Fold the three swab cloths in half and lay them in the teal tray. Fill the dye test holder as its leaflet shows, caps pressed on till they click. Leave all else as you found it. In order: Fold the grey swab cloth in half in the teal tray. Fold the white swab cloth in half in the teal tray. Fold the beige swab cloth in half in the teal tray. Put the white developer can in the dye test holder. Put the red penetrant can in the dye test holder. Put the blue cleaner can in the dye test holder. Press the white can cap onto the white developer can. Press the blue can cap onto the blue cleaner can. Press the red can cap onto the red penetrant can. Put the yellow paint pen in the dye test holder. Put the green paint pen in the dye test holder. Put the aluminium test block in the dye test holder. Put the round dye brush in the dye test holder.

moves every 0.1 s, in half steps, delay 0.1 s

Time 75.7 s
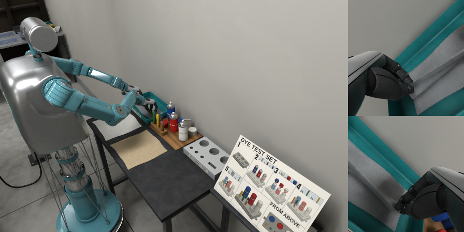C535 R456747616511599508581486557000t509546623i521544623m504559624e421690526 L428747658512599508419514443000t516449623i521435625m504436624e334675648

R508478503504500495500 L505476506504498495500
R508478503504500495500 L502476507504498495500
R510476503504500495500 L504476508506500495500
R512476504505500494500 L507478508506500495500e500490507
R515480506504502491500 L510480510505500494500
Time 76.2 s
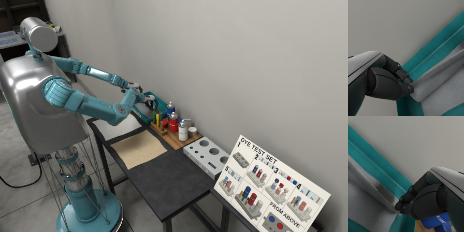C535 R458741618516598512580480557000t509546623i521544623m504559624e423689525 L429741659516598512420520444000t516449623i521435625m504436624e334673650

R517482508504502491500 L513480512506500492500
R517482510507500490500 L515482516507500490500
R519482511507500490500 L517484518507498490500
R522484511506500489500 L518486516507498490500
R522486511506500489500 L518484516507500490500
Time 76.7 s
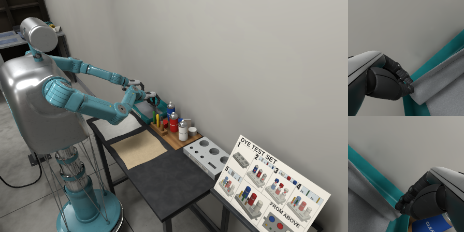C535 R463735621524596517578471555000t509546623i521544623m504559624e423688527 L434735663524596517422529445000t516449623i521435625m504436624e334673650

R522486511507500490500 L518486516507500490500
R520486513507500490500 L518488516507500490500
R523490512507500490500 L520492517507500490500
R524494515507500490500 L520494520507498490500
R524496515507500490500 L521496518507498490500
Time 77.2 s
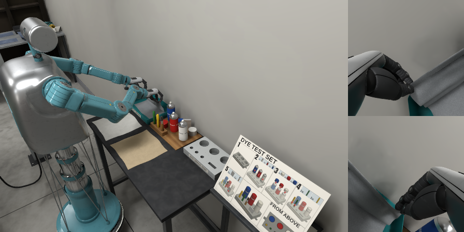C535 R469732625532592523575460553000t509546623i521543623m504559624e423686529 L440732667532592523425540447000t516449623i521435625m504436624e337675648

R523498512506500489500 L520498517507500490500
R522502511504500491500 L518502516506500492500
R520508513505500494500 L515508516505500494500
R517512510504500495500e493484522 L514512515504500495500
R515516506504500495500e495484521 L513516512504498495500
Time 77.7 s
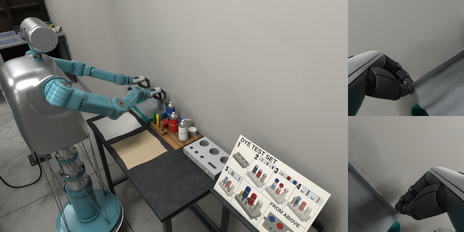C535 R474732629539588528572453551000t509546623i521543623m504559624e421683535 L445732671539588527428547449000t516449623i521435625m504436624e341677644

R512518504e493488520 L508518509
R508520503e490490520 L505520506
R506520502e490492517 L502520507501500498500
R504518501500500497500e491492516 L499520504
R502518497e489492514 L499518502
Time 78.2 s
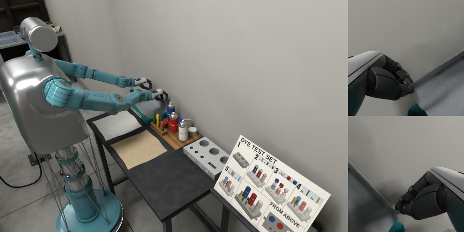C535 R477736631540587529571450550000t509546623i521543623m504559624e418680540 L448736672541587528429550450000t516449623i521435625m504436624e344680640

R502516497e489494514 L499514502
L498510503
hold
R501502498
hold
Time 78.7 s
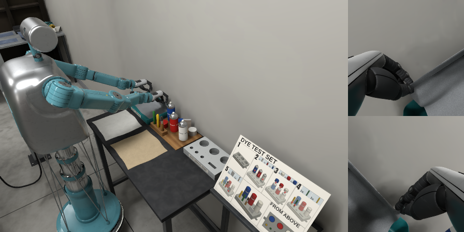C535 R477738631541587529571450550000t509546623i521543623m504559624e417679542 L448738672541587528429550450000t516449623i521435625m504436624e344680638

hold
R498502496499500502500 L493504500500500503500
R493502492498500503500 L490504497499500504500
R491502488496500505500 L488502493496498505500
R490504487496500505500e521504478 L486502492496498505500
R487504488496500505500 L483502492495500506500
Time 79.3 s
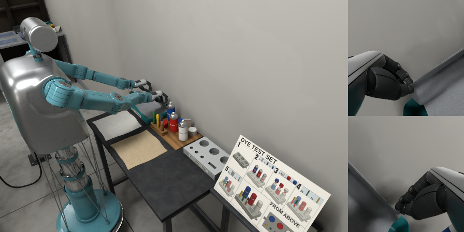C535 R475738629539588528572452551000t509546623i521543623m504559624e420681538 L446739671539588527428547449000t516449623i521435625m504436624e342680640

R485504486495500506500 L483504492495500506500
R484504485495500506500 L482504491495500506500
R485506484495500506500 L480504490496500509500e491488516
R485508484494500508500 L482506491496500509500e492486514
R484508485491500508500 L482508491494500508500
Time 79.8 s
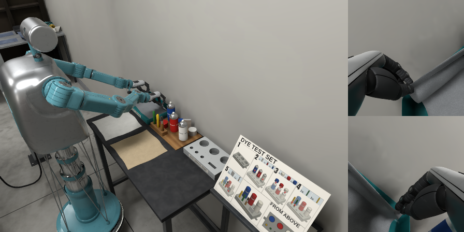C535 R470739626534591525574458552000t509546623i521543623m504559624e423682533 L442739668533591524425541448000t516449623i521435625m504436624e339678644

R484510485491500508500 L480512490493500510500
R482512484493500510500 L480512490492498511500
R483514482492500511500 L481512489492498511500
R483514482492500511500 L481514489494500511500
R484516485492500511500 L480514490494500511500
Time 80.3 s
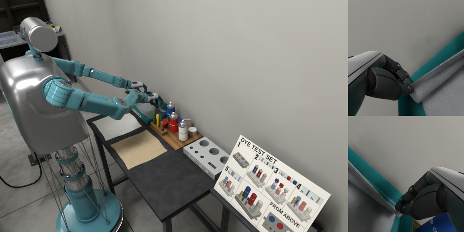C535 R465742622526595519577468555000t509546623i521543623m504559624e425683530 L437742664525595518422531445000t516449623i521435625m504436624e338676646

R484516485492500511500 L480514490492500511500
R484516485493500510500 L482514491493500510500
R484518485493500510500 L483516492494500511500
R485518486493500510500 L482518491494500511500
R487518488492500507500 L483518492494500508500
